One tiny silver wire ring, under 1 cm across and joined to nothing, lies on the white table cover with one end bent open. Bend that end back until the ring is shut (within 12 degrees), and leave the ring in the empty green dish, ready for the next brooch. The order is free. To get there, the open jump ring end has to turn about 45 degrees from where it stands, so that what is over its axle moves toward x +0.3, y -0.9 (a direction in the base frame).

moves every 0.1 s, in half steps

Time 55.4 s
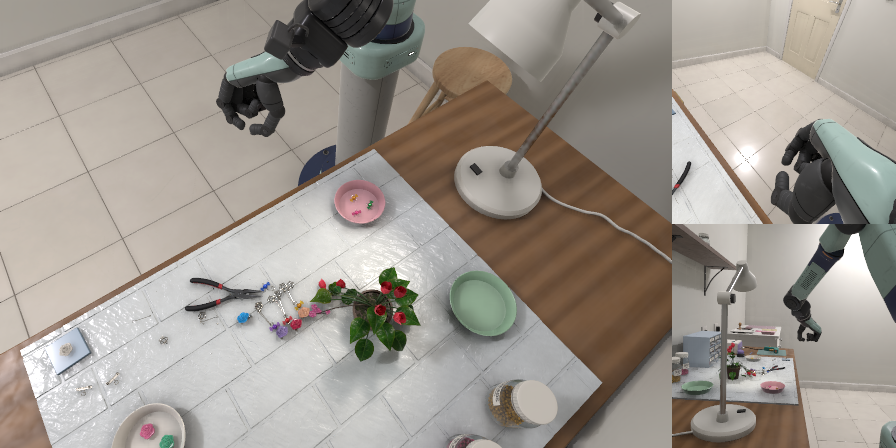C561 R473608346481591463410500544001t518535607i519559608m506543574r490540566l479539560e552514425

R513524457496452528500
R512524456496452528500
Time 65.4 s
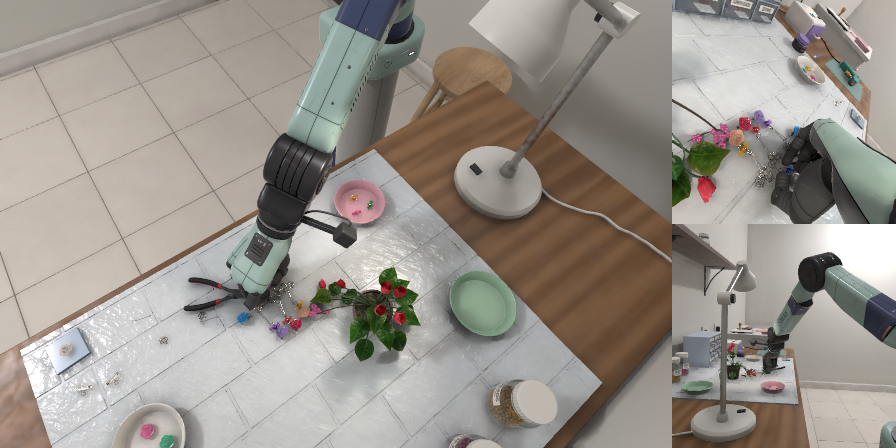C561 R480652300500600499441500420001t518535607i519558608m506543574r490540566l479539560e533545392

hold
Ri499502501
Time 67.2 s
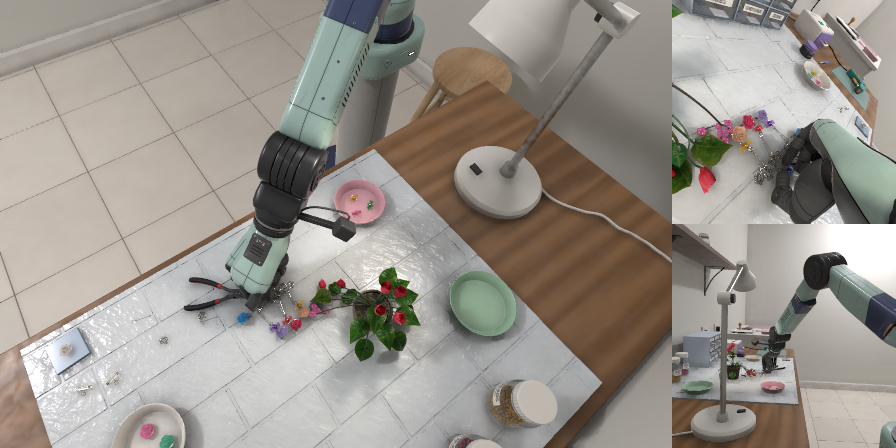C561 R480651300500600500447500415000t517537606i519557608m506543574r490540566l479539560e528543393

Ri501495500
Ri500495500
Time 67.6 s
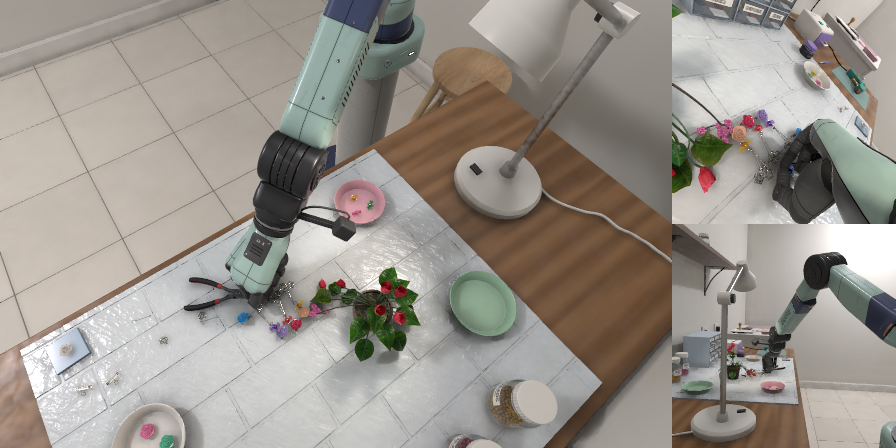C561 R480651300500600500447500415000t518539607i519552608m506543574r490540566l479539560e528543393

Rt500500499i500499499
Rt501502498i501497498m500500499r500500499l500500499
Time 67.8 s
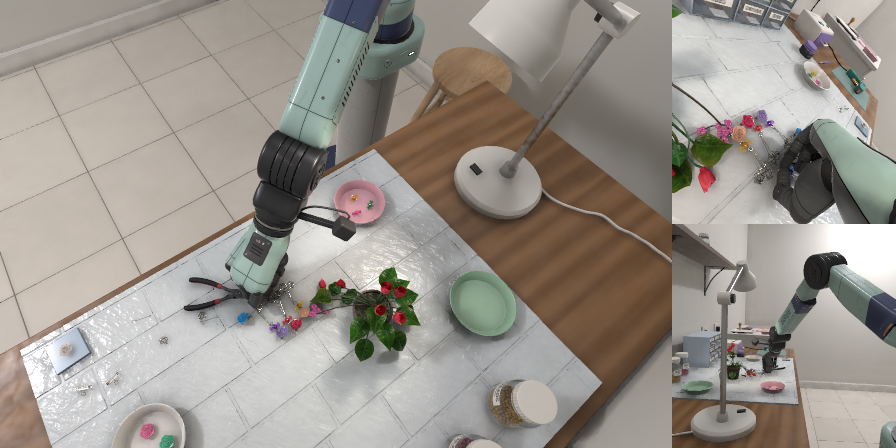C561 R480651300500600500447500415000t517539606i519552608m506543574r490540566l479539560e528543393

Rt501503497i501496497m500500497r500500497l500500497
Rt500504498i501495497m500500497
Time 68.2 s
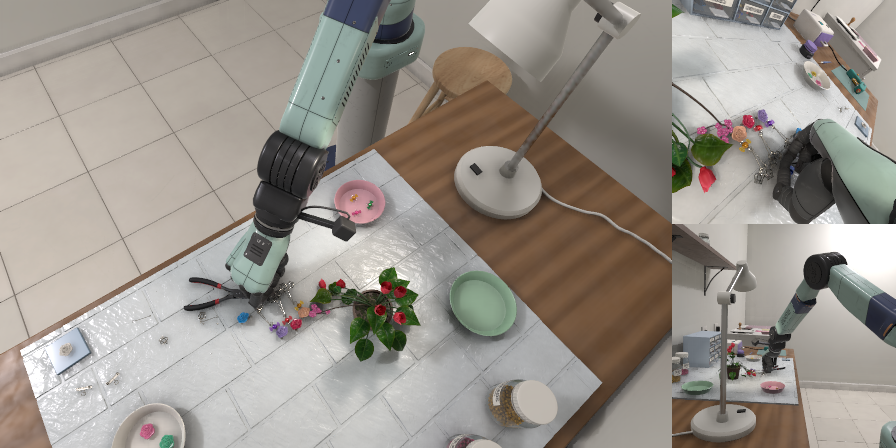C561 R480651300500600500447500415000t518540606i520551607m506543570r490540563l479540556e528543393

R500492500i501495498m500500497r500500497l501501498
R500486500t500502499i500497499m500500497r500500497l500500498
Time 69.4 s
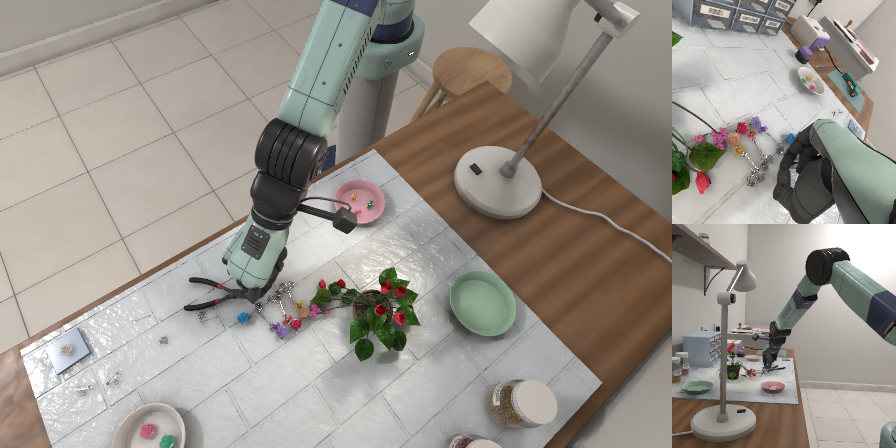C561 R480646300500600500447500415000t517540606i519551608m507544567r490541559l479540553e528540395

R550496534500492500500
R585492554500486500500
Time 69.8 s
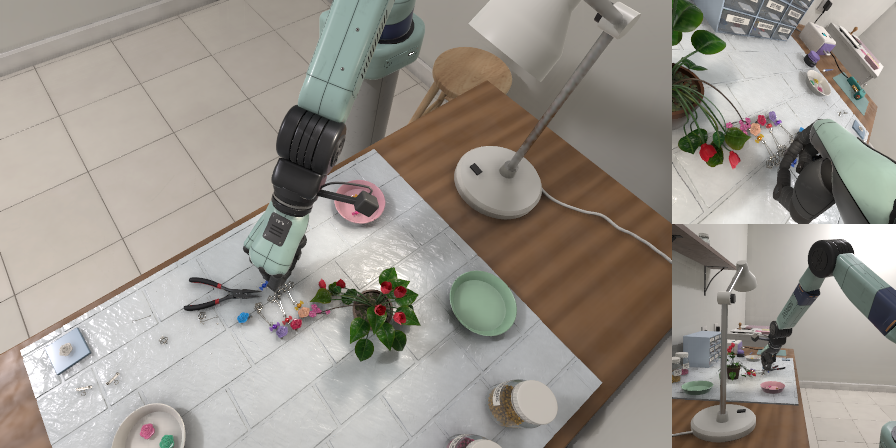C561 R489645306500600500452500412000t517540606i519551608m507544567r490541559l479540553e532534399

R637494575501478498500
R644498569501476498500
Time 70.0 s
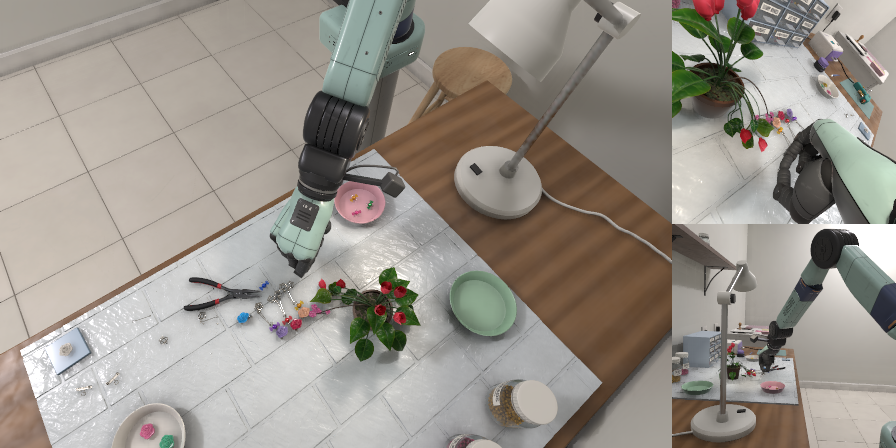C561 R499644312500600499457499410000t517540606i519551608m507544567r490541559l479540553e537529404

R647498562501474498500
R651500550500474500500
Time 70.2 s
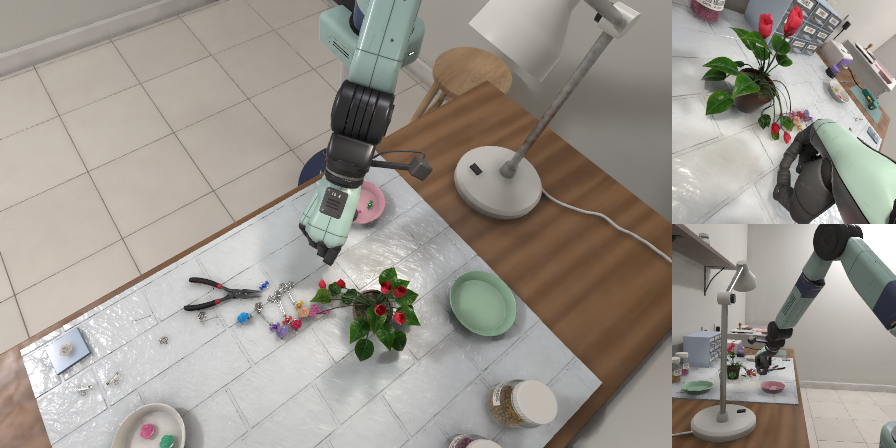C561 R510644317500600500463500407000t517540606i519551608m507544567r490541559l479540553e541525408

R654500537500474500500
R657502517500474500500
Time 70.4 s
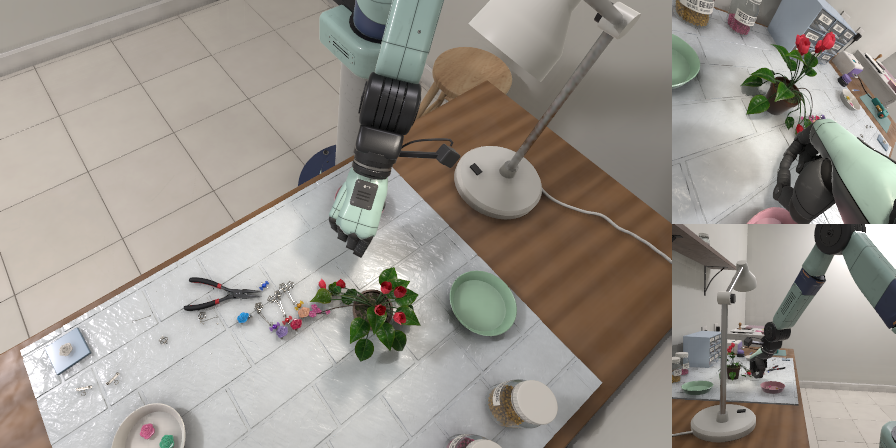C561 R522644321500600500469500405000t517540606i519551608m507544567r490541559l479540553e546523411

R655500494500472500500
R650500465503472500500
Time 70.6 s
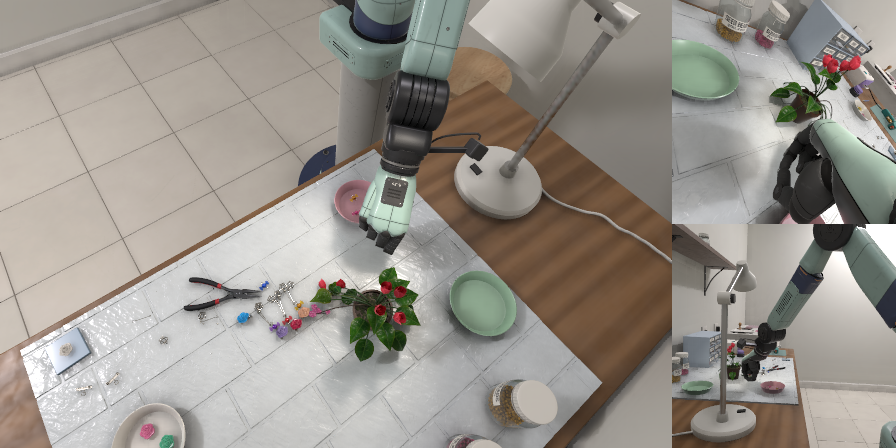C561 R534644321500600499476499403000t517540606i519551608m507544567r490541559l479540553e551523412

R642500439501474498500
R631500414501476498500
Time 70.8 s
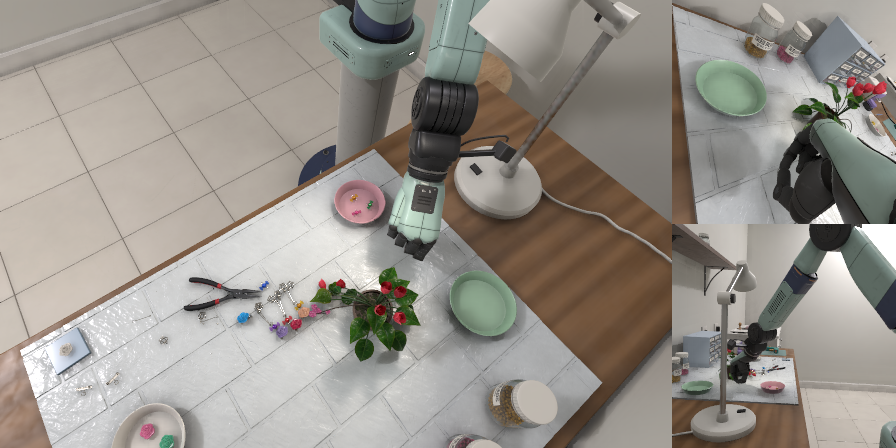C561 R545644317500600500483500401000t517540606i519551608m507544567r490541559l479540553e555524411

R617500399500478500500
R599498392500480500500
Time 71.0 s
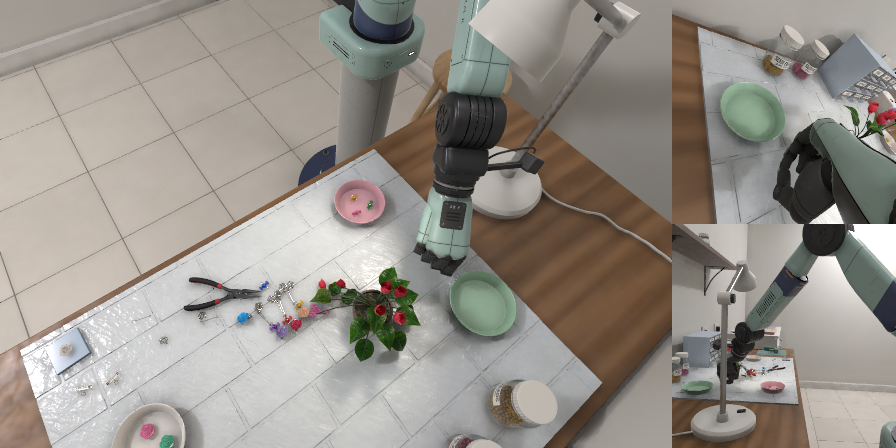C561 R554644310500600500489500401000t517540606i519551608m507544567r490541559l479540553e558528408

R581498396500484500500
R563496410498486499500t501504498i501496498
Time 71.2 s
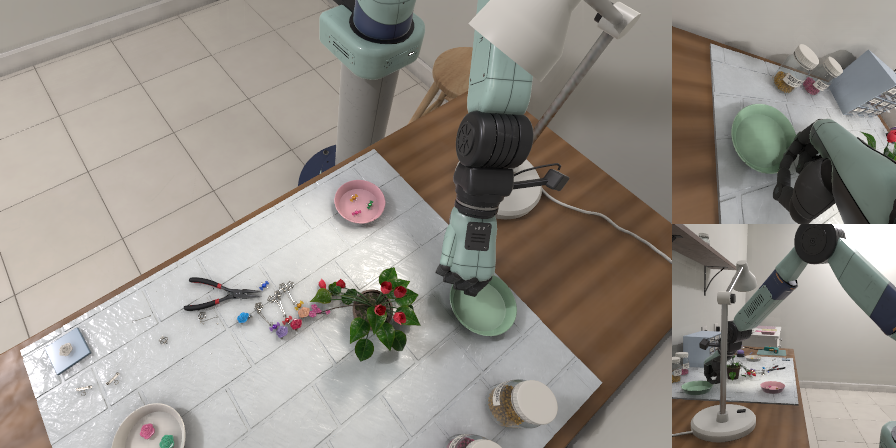C561 R561644302500600501494501400000t517540606i519551608m507544567r490541559l479540553e560533404

R548498426498490499500m500500499r499501499l500501499
R528498451t501503498i501497498
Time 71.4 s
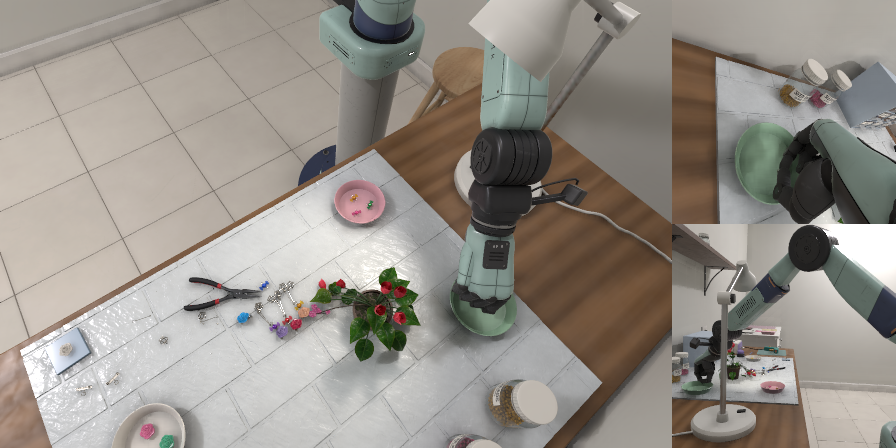C561 R566644296500600500497500400000t518540606i520551608m507544566r490541559l479541553e561537401

hold
R506500489i500497498l500500501
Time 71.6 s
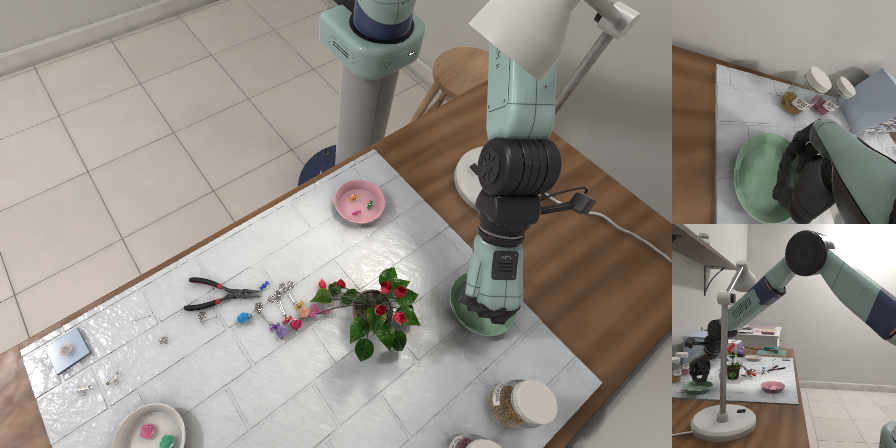C561 R567644293500600500498500400000t518539606i520551608m507544566r490542558l478541553e561539399

Rm500500501r500500501
Rt500503499
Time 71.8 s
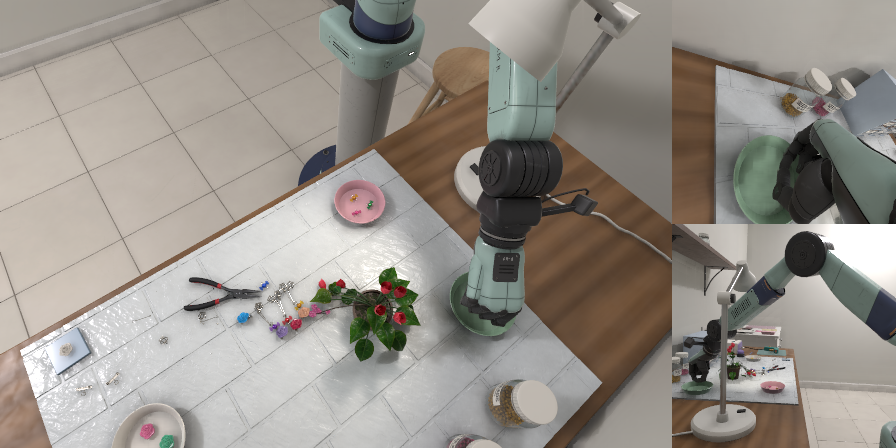C561 R567644292500600500498500400000t518539606i519551608m507544566r490542559l478541553e561539399

Rl501499500
hold
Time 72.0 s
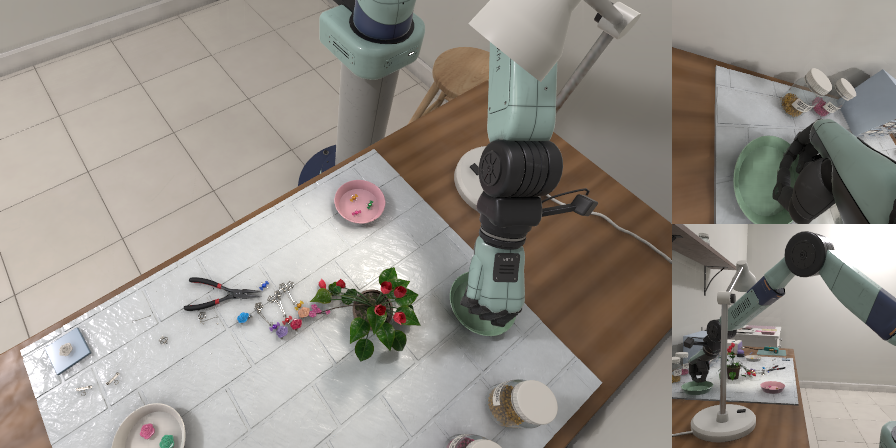C561 R567644292500600500498500400000t518539606i519551608m507544566r490542559l478541554e561539399

R499510502
R499520502
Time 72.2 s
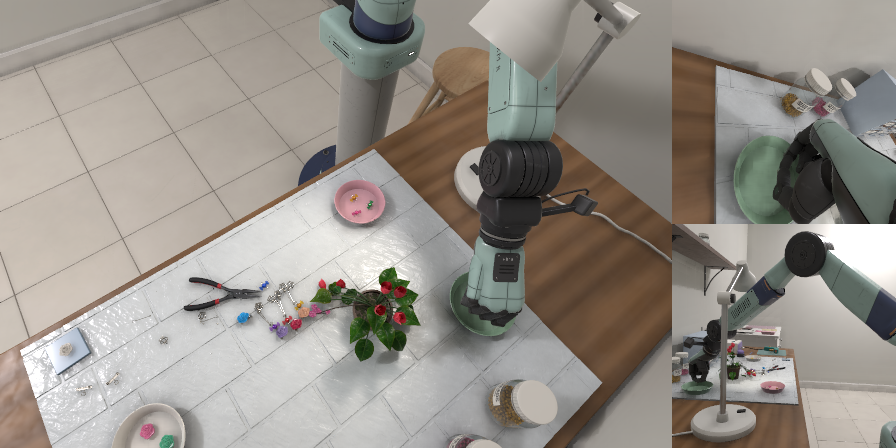C561 R567644292500600500498500400000t518539606i519551608m507544566r490542559l479540553e561539399

R498528503
R498530503
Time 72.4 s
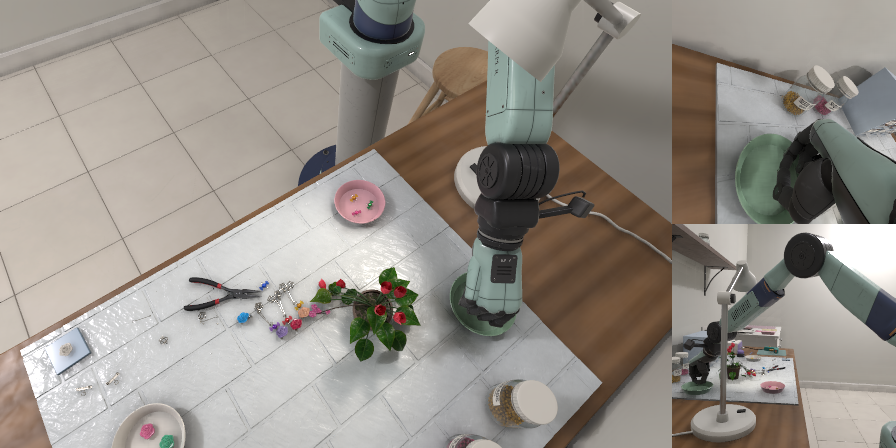C561 R567646293500600500498500400000t518539606i519551608m507544566r490542559l479540553e561540399

R499526502
R499522502
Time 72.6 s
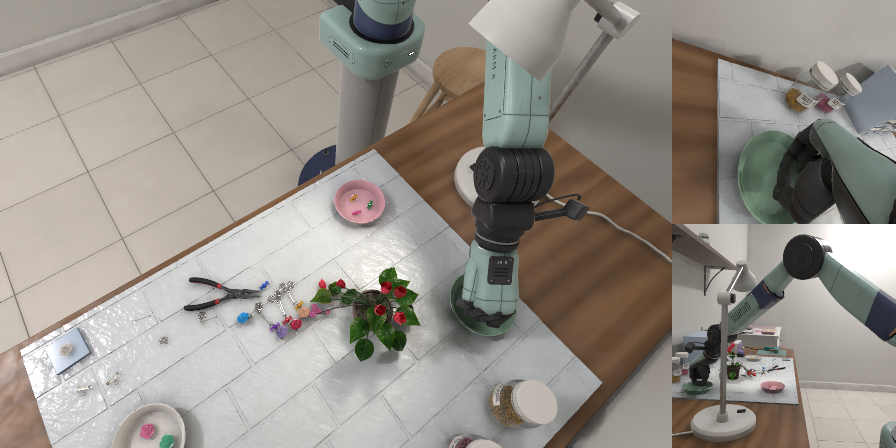C561 R567648293500600500498500400000t518539606i519551608m507544566r490542559l479540553e561541398

R500516500
R500510500t500502499i500500499m500500502r500499502l501500502
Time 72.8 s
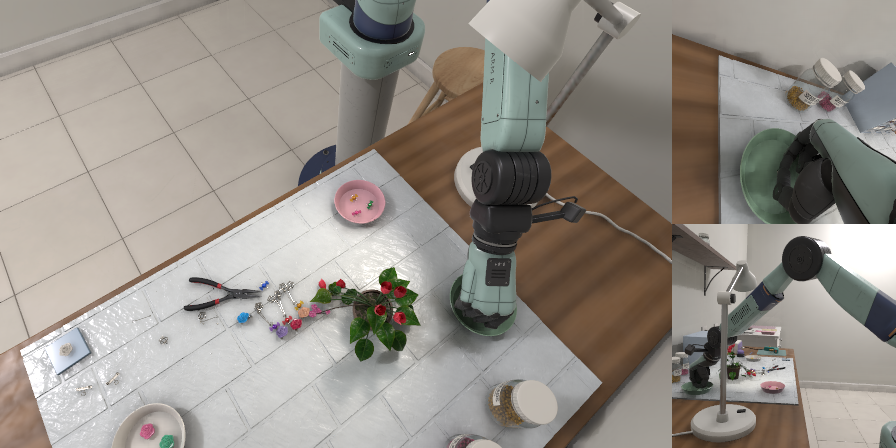C561 R567650293500600500498500400000t518539606i519551608m507544566r490542559l479540553e561541397

Rt500501500i500501500r500498503l501498503
Rt500494500i499508500m500500502r500499505
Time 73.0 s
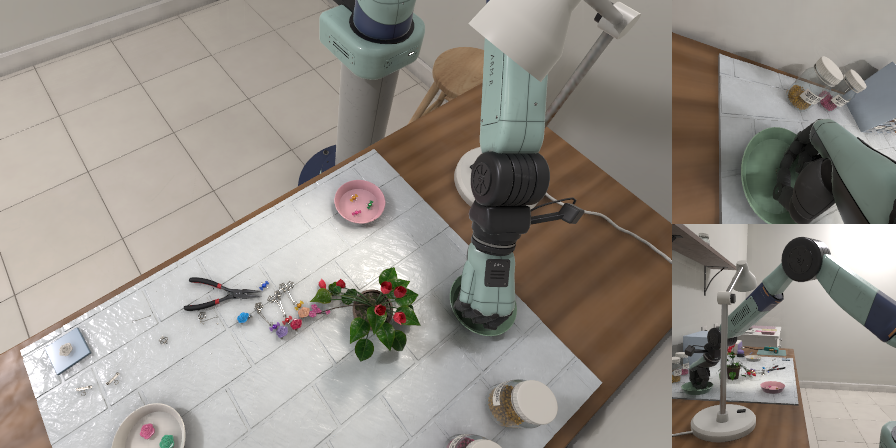C561 R567650293500600500498500400000t517540606i519552608m507544568r490541561l479540555e561542397

Rt500495500m500500502l500499502
Rm500500502r500500502l500500502
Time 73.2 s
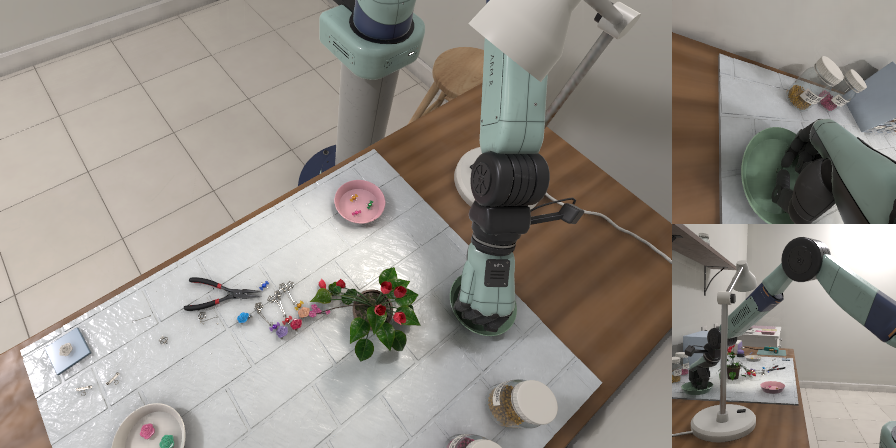C561 R567650293500600500498500400000t518536606i519557608m507544569r490540564l479538557e561542397

Rm500500502r500500502
Rm500500502l500500502
R500494500m499500502
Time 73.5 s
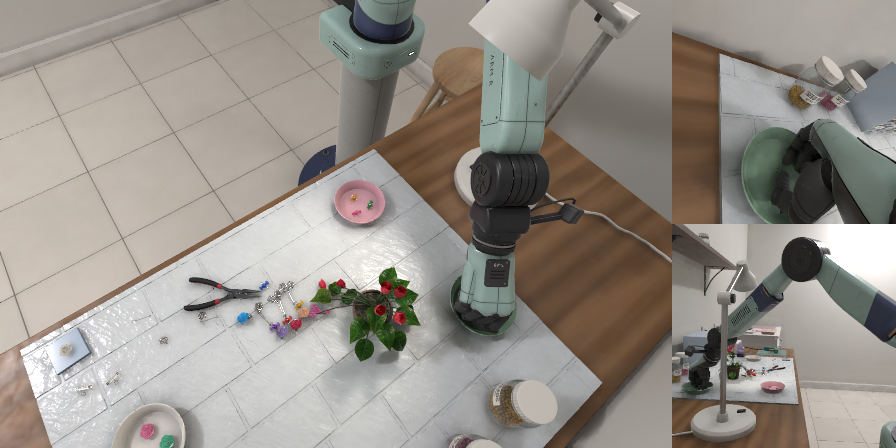C561 R567650293500600500498500400002t517535606i518559608m507544571r490540566l479538558e561542397

R500488500m499500502
R500480500m500500502
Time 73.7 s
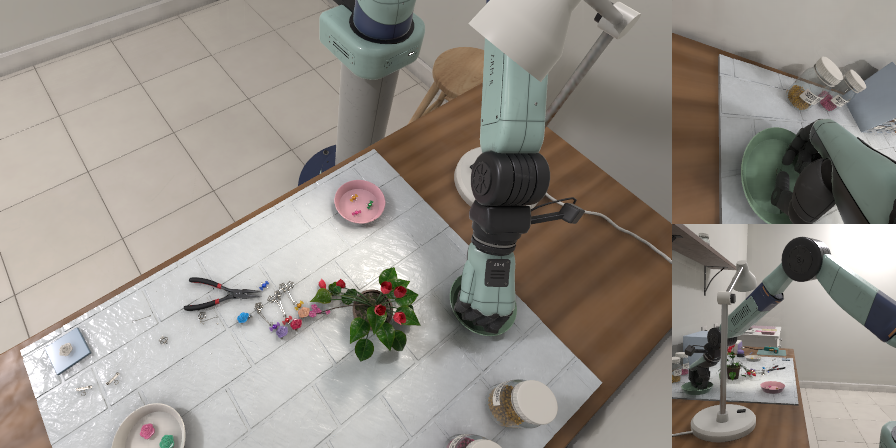C561 R567650293500600500498500400002t517535606i518559608m506544572r490540566l478538559e561541397

R497474500m500500502
R494472501
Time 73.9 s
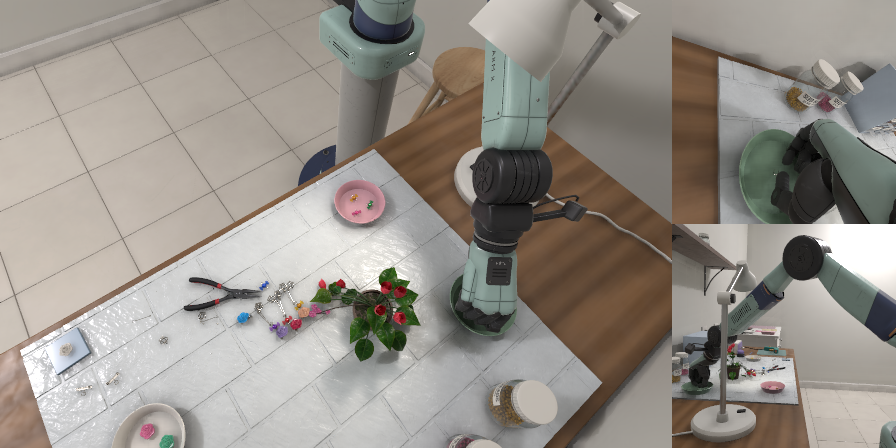C561 R567648293500600500498500400002t517535606i518559608m506544573r490540566l478538559e561540398

R493472499m500500501
hold
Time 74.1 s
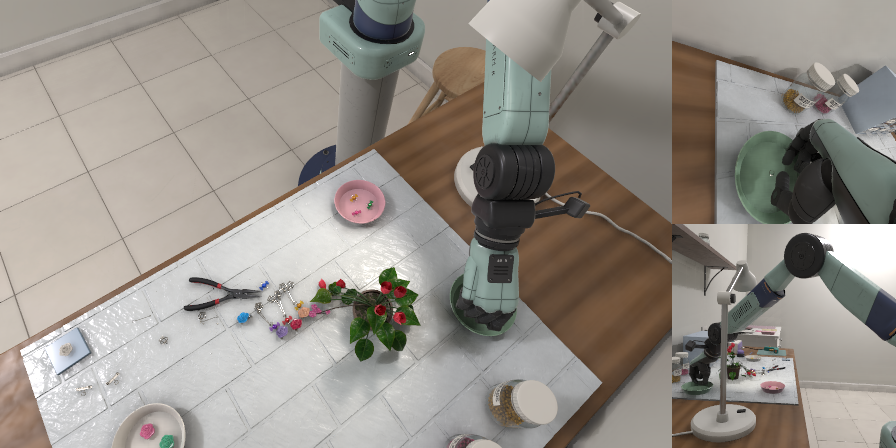C561 R566646293500600500498500400002t517535606i518559608m506544574r490540566l478538559e560539399

R497488500
hold
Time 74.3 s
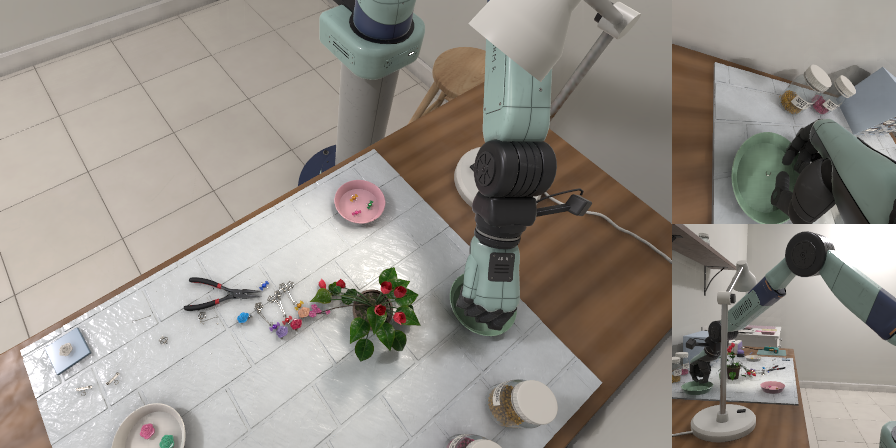C561 R566645293500600500498500400002t517535606i518559608m506544574r490540566l478538559e560539399

hold
hold
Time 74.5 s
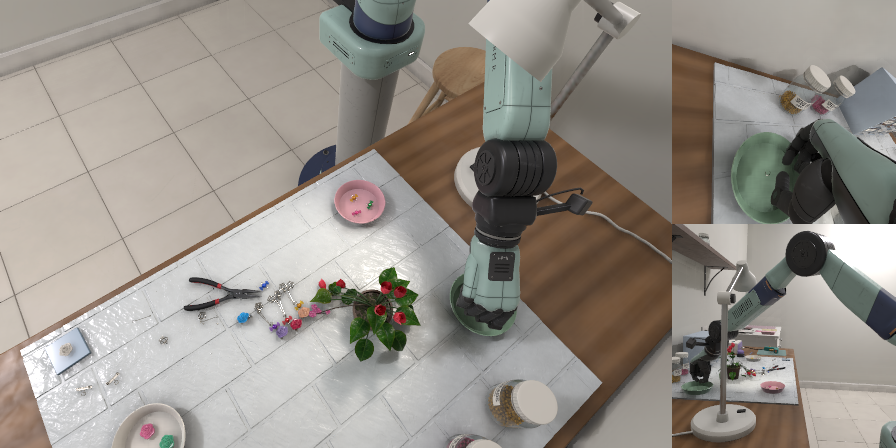C561 R566644293500600500498500400002t517535606i518559608m506544574r490540566l478538559e560538399

R507510495492500501500t500504500i500495500
R511520493486500502500
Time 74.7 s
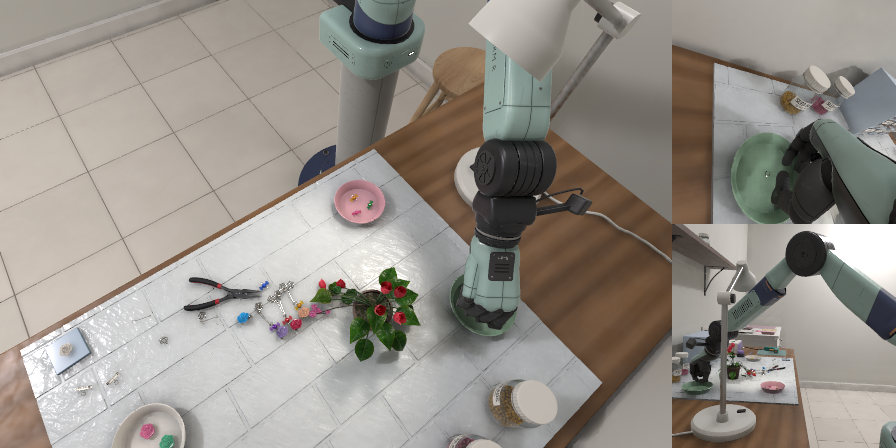C561 R566645293500600498498498400000t517537606i518557608m506544574r490540566l478538559e560539399

R513528493486500502500t500504500i501495500
R508526496i501495499
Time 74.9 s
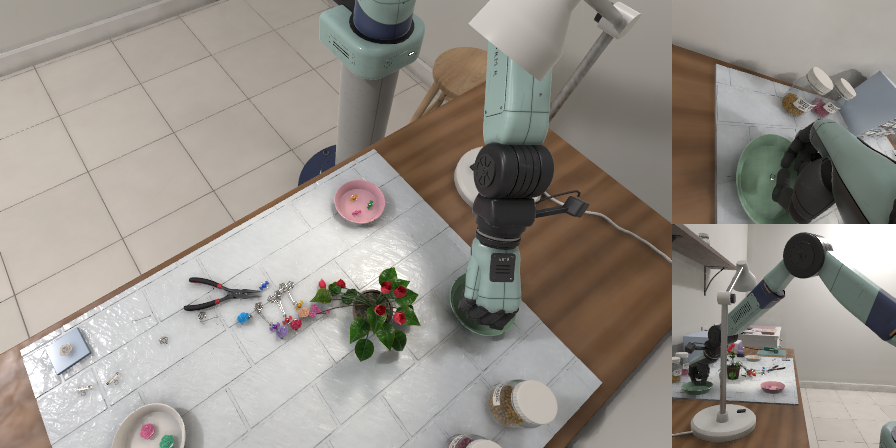C561 R568647292500600494499494400000t518539606i519554608m506544574r490540566l478538559e562540399

R502522497496500499500
R500518500t500503500i500498500
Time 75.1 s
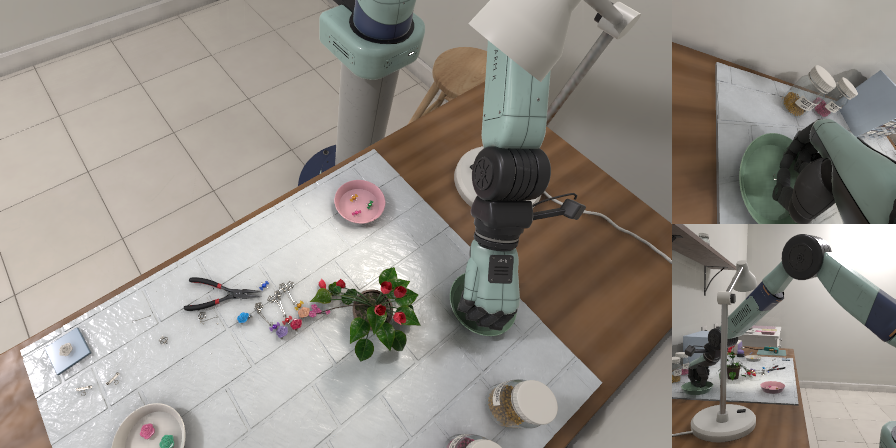C561 R568649292500600493499493400000t518539606i519552608m506544574r490540566l478538559e563541399

R500514500t500504500
R500512500t500500499
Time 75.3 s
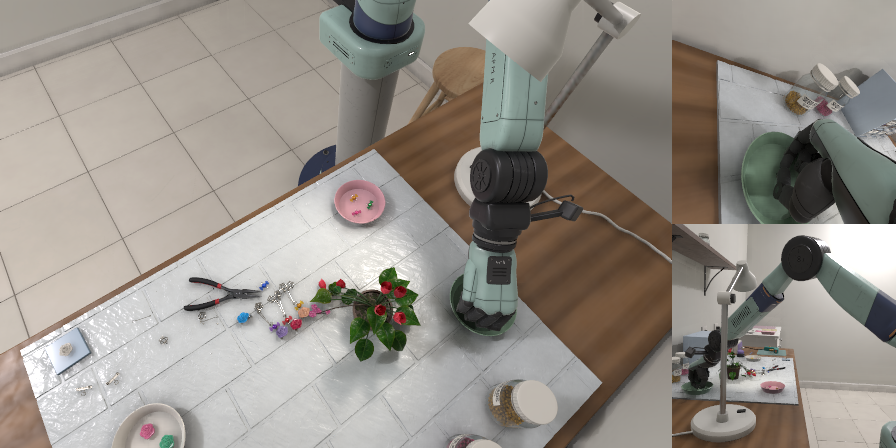C561 R568650292500600493499493400000t517541607i519553609m506544574r490540566l478538559e563541398

R500512500t501502498i501496498m500500498r500500498l501501499
R500514500m500500497r500500497l501501498
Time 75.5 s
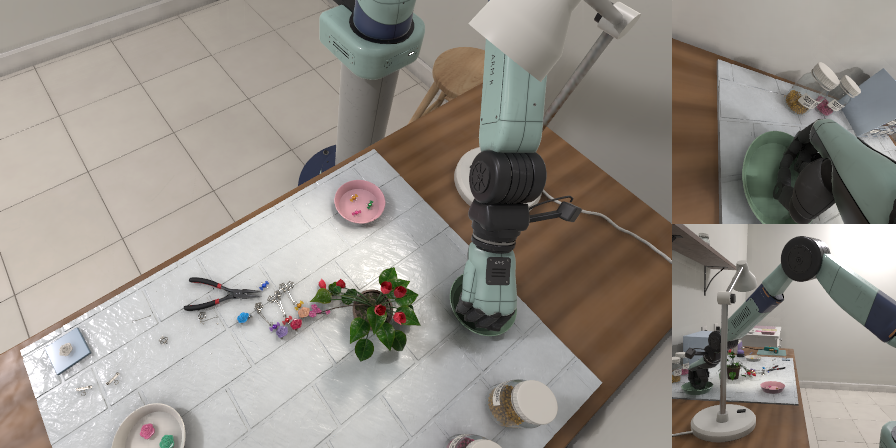C561 R568650292500600493499493400000t518540605i520551608m506544573r490540565l479539559e563542398

R500518500t500502499m500500497r500500497l501500498
R500522500m500500497r500500497l500500498
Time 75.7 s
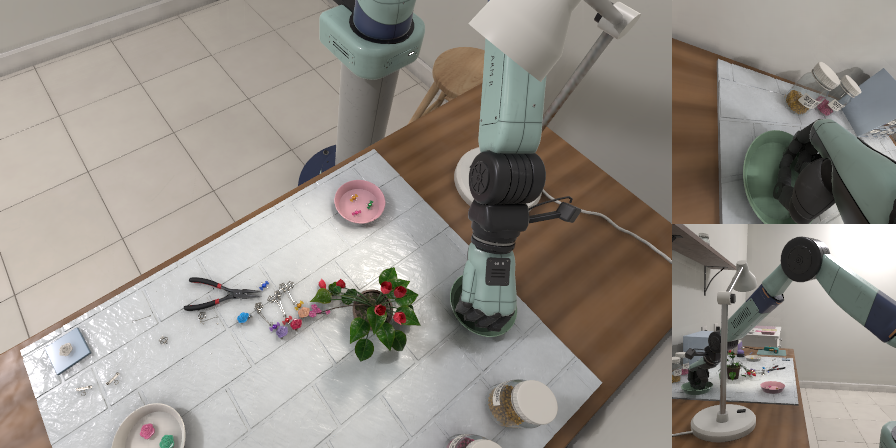C561 R568651291500600493499493400000t517540604i520551608m506544571r490540563l479539557e563542398

R500526500t500503500i500496498r500501498l500501498
R499532502t501507498i501492496m500500497r500501498l500501498
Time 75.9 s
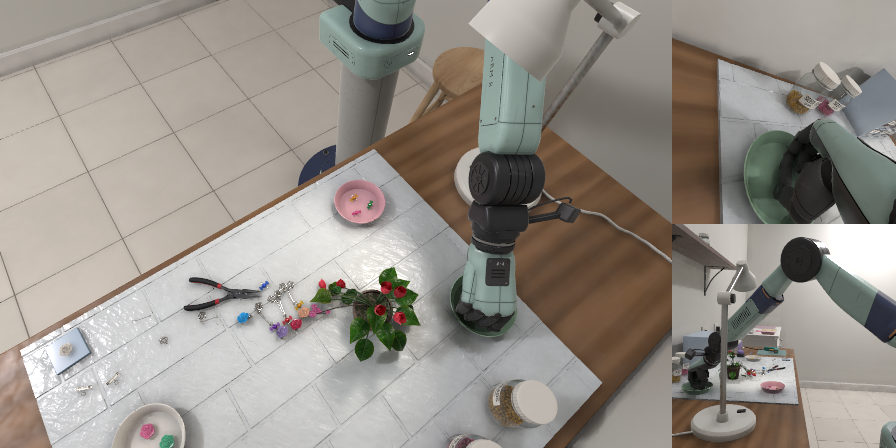C561 R568651291500600492499492400000t517540604i519551607m506544569r490541562l479540556e563542397

R499536502t502510497i502490494m500500497r500501497l500501498
R498540503m500500497l500501498
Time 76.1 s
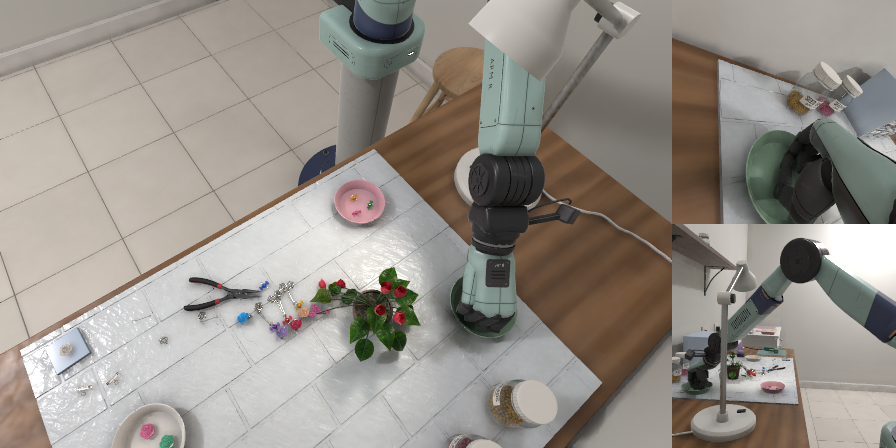C561 R568651291500600492499492400000t517541604i520550606m506544567r490541560l478540554e563543397

R498538503t501508497i501493496m500500497r500501497l500501498
R499538504t501503500i501498499m500500497r500501497l500501498
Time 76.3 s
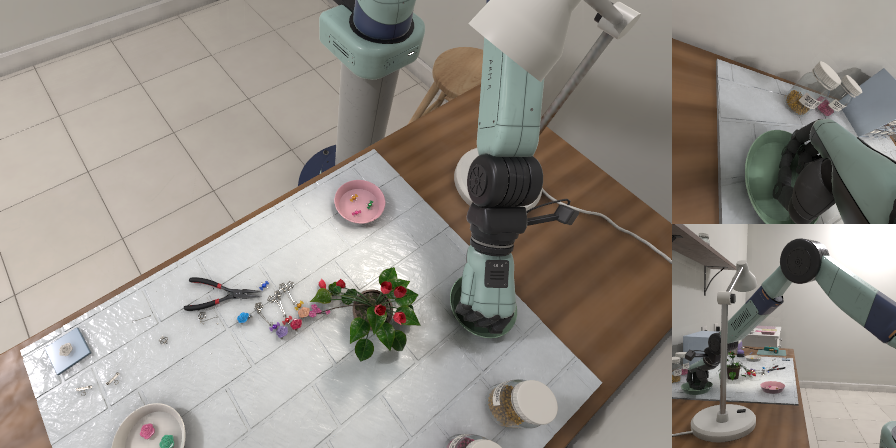C561 R568652291501600491499491400000t518540603i522550605m506544565r490542558l478541553e563543397

R500538503t500500501i499500501m500500497l500501498
R500534503t500502501i498499501m500501500r499500500l501500500
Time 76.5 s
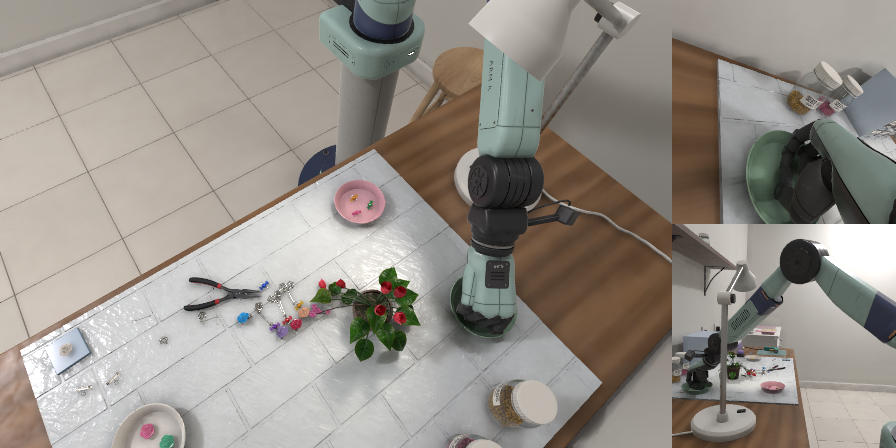C561 R568652291501600492499492400000t517540602i520551604m506544564r490542557l478542552e563543397

R500524503t501506500i500495499m500500502r500500501l501499501
R498512503t502509498i501493497m500500501l501499500
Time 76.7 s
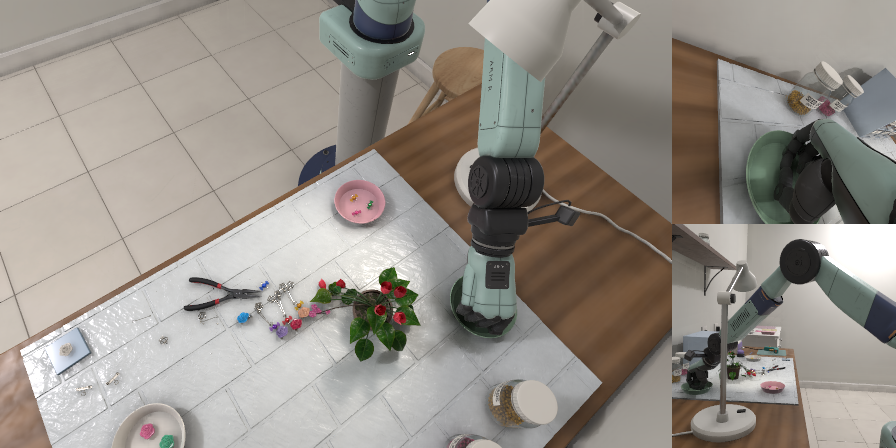C561 R568652291501600492499492400000t517540602i521551605m506544565r490542558l479541553e563543397

R499500504m500500499r500501499l500500499
R498486503m500501498
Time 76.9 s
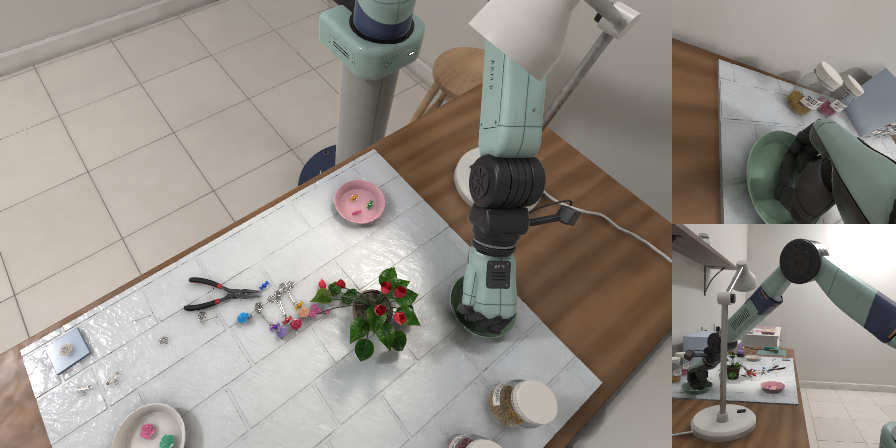C561 R568652291500600493499493400000t516541603i520551606m506544564r490543557l478541552e563543397

R498468503t502504499i501496499m500500497r500501498l500501498
R499452502t501499501i500500501m500501497r500501498
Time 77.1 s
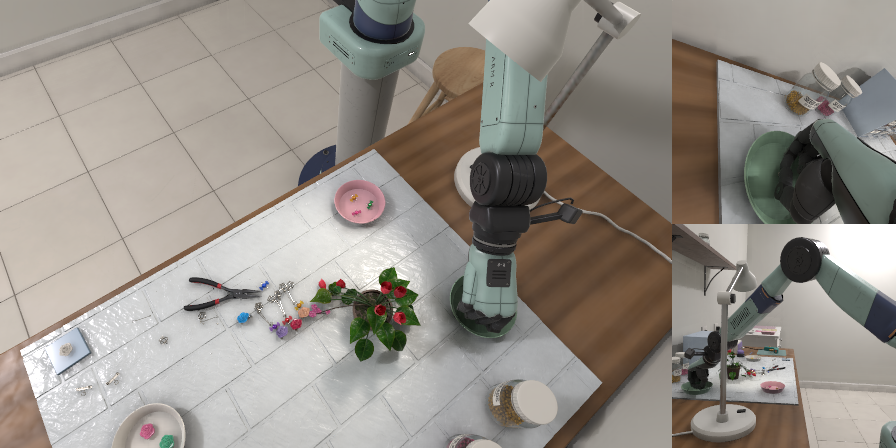C561 R568650291500600493499493400000t517541604i520551606m507545562r490543556l478542551e563542397

R500454500m500500501r499500500l500500501
Rm500500504r500499502l501499502
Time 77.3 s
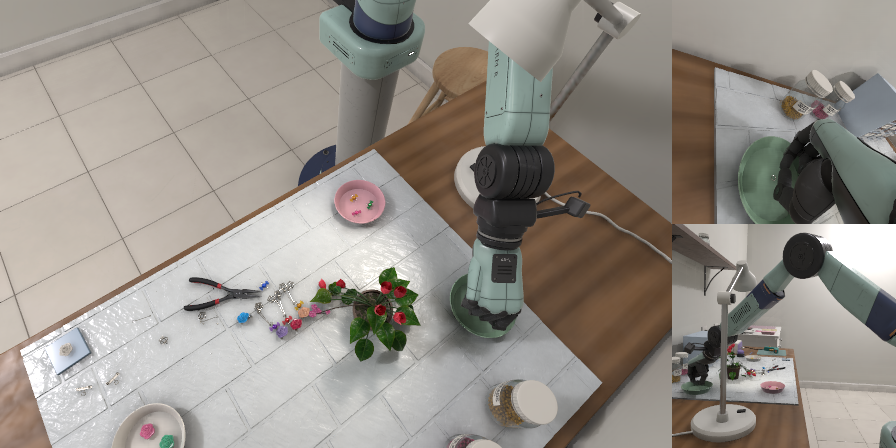C561 R568646291500600493499493400000t517539605i519552607m507545563r490543556l478542551e563540399

R500488500m500499505r500499503l501499503
Rr500499503
